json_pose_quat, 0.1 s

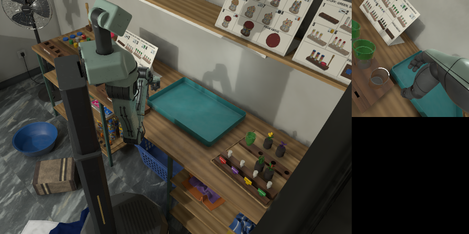R 332 415 170, 0 0 -100, 69 73 1, 71, tips 19 11 149, 31 101 150, 9 101 150, -13 48 80. Base. Camera -116 -1086 1400, 28 68 -68, 93 -36 3
{"arm": {"position": [0.332, 0.415, 0.170], "rotation": [0.002, 0.369, 0.930, 0.002], "gripper": 0.071, "thumb": [0.019, 0.011, 0.149], "index": [0.031, 0.101, 0.150], "middle": [0.009, 0.101, 0.150], "ring": [-0.013, 0.048, 0.080]}, "base": [0.000, 0.000, 0.000]}

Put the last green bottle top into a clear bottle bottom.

{"arm": {"position": [0.368, 0.375, 0.166], "rotation": [0.002, 0.362, 0.932, 0.002], "middle": [0.009, 0.102, 0.150]}}
